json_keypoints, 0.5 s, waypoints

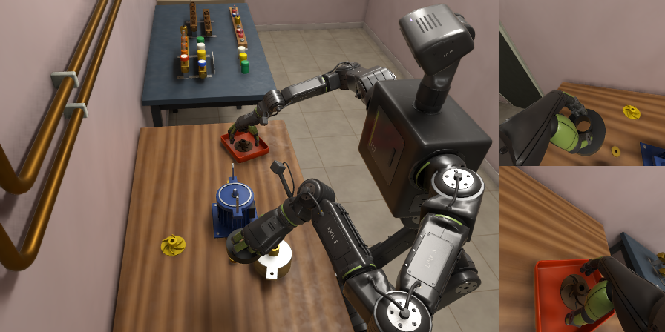R 397 -491 810, 1 1 -100, 94 -33 0, 84, tips 15 -3 125, 24 96 125, 6 97 126, -10 40 66, -21 39 60. L 471 137 1003, 28 -41 -87, -82 -57 0, 31, tips 15 -23 124, 24 -68 125, 6 -70 125, -10 -43 56, -22 -42 51. Base. Camera 552 734 1772, -11 -74 -66, -99 13 2
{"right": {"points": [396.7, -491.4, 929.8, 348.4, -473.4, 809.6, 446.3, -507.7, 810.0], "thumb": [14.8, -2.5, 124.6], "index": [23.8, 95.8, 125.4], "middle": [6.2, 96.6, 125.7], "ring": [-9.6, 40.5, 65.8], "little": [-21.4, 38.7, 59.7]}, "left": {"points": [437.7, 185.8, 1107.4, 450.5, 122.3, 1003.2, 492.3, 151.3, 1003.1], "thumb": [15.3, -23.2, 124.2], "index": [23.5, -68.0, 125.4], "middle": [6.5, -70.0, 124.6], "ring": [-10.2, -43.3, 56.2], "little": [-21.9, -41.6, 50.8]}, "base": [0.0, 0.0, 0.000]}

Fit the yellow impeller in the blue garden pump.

{"right": {"points": [438.6, -421.0, 969.6, 400.4, -411.0, 849.6, 477.6, -429.2, 849.7], "thumb": [14.8, 8.5, 123.6], "index": [23.7, 81.7, 125.5], "middle": [6.1, 83.3, 125.7], "ring": [-9.6, 40.6, 65.7], "little": [-21.3, 38.7, 59.8]}, "left": {"points": [437.6, 186.2, 1107.7, 456.6, 127.1, 1003.5, 486.0, 147.4, 1003.4], "thumb": [18.1, -49.2, 116.1], "index": [22.1, -55.2, 121.8], "middle": [6.5, -56.9, 120.1], "ring": [-10.5, -42.6, 56.1], "little": [-21.2, -40.8, 51.4]}, "base": [0.0, -0.2, 0.000]}
